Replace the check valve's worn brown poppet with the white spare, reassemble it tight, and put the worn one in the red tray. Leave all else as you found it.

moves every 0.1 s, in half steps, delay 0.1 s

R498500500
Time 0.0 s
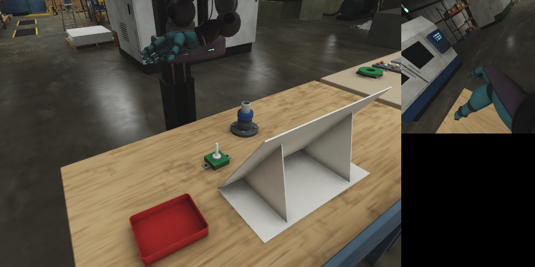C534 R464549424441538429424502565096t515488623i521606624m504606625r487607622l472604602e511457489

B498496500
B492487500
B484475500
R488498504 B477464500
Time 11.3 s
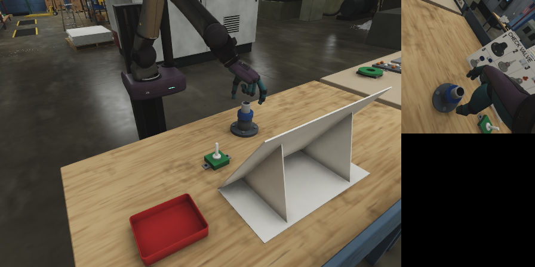C534 R536594442500600500591500458081t515499624i524595625m506596625r490541566l479539559e461496508

R499556504500528500500t500505500i500495500m500495500
R498550502498528498500t500501500i500499500m500499500
R496546503498526498500t500508500i500496500m500496500r500500499
R498536502498522500500t500501500i500499500m501500500r500500501
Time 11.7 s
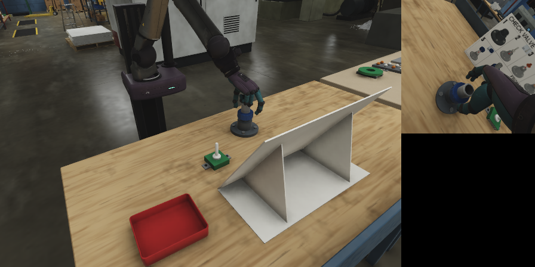C534 R536605443500600500582500443071t515504624i524589625m506591625r490541566l479539559e466498509

R496526501500520500500t500507500i500496500m500496500r500500499
R498518502500536500500t500514499i500493500m500492499r500500497l500500498
R496510503502558500500t501518499i499491500m500490499r500500497l501500497e578538599
R498502502500574500500t500498500i500501500m500500501r500500502l500500501e603564640
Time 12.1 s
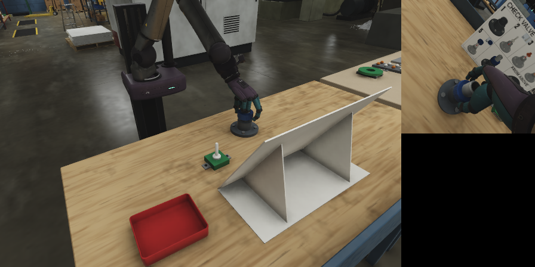C534 R536610443500600500573500431061t515509624i524585625m506586625r490541565l479539559e473501512

R502496500498590500500t501495500i500505500m500504501r500500502l500500502
R504494497498604500500t502493500i500506500r500500502
R504488499496618501500i500502500r500500501
R502488502496628499500t501499500
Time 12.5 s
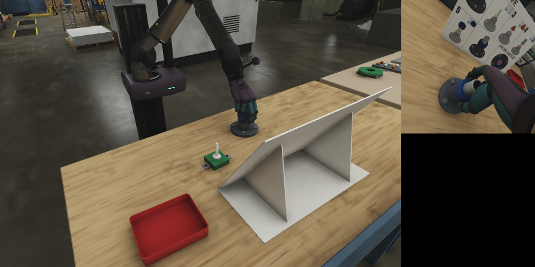C534 R536612443500600502532502405064t515507624i523586626m506586626r490540565l478539559e492516537

R500490502496634501500t500501500
R498496502498638500500
R496498503498620502500
R496500503498578502500
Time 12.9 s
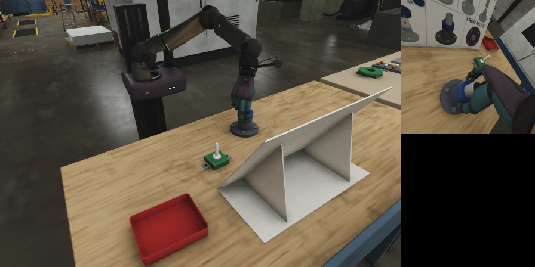C534 R537610443501600500458501409065t515507624i523586626m506586626r490540566l478539559e507544548

hold
hold
Rt500511500i500490500m500489500
Rt500513500i500489500m500488500
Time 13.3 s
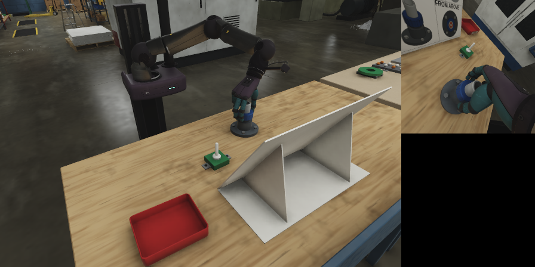C534 R537611443500600499430500429065t515507624i523586626m506586626r490540566l478539559e511551543

Rt500512500i500489500m500488500
Rt500503500i500501500m500498499
Rt501515498i499496499m500493497r500500498l501500498
Rt502526495i499491498m500488496r500500497
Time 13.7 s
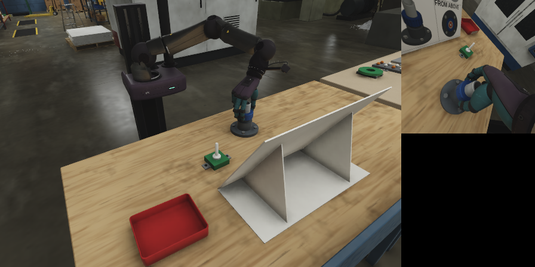C534 R536611443500600499430500429053t515512625i524579626m506580626r490540566l478539559e511551543

Rt502529494i499488498m500486496l501500497
Rt502530493i499486498m500483496r500500497
Rr500500497l501500497
Rm499483496r500500497
Rr500500497l500500498
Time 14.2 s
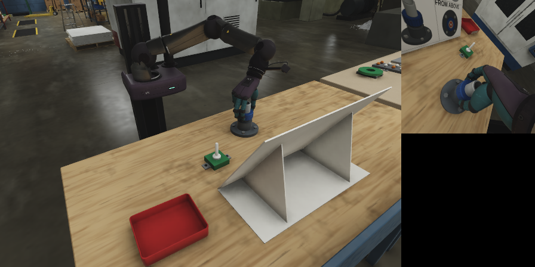C534 R537611443500600499430500429050t515514624i524577625m507580625r490540562l479539556e511551543

Rt502530493r500500497l500500498
R496498501500496500500
R496498501500462500500r500501497l500501498
R496496501502420500500e471450549
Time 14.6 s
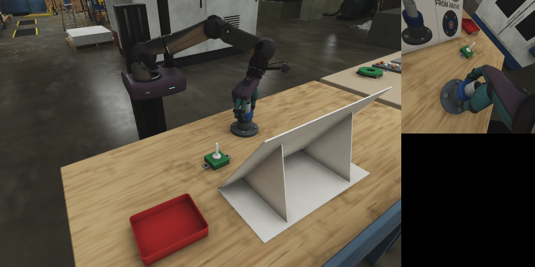C534 R536611443500600499431500427050t516514624i524577625m506579625r490540559l479539553e511551543

R496496501500388500500
R496496503500372500500t495530493m501486496r500501499l500501499
R494498503498368500500t489529493m502486496
R490500504498370500500
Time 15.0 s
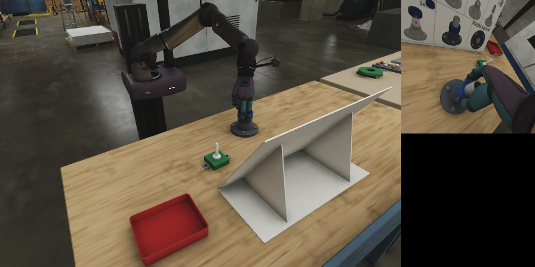C534 R537611443501600501487501401045t527516624i523576625m505577625r490541557l478541551e504538549

R490498504498382500500t482528493m501486496r500502499l500501500
R488498502498396500500
R488498500498406500500e377396339
R488496498498410500500t495528493e389432347
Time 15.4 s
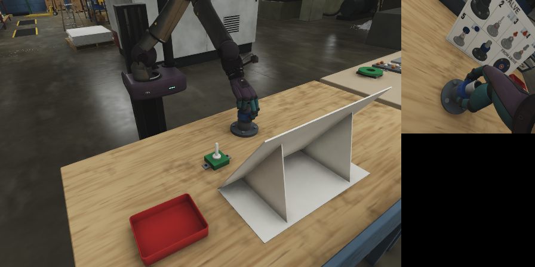C534 R537611445500600501551501414046t523516624i524576625m506579625r490543556l478542551e486509531

R489496496498412500500e403460363
R489496496498414500500e420480379
R491496493498404500500t492526494i498486497e436498387
R491496493498390500500e450514388
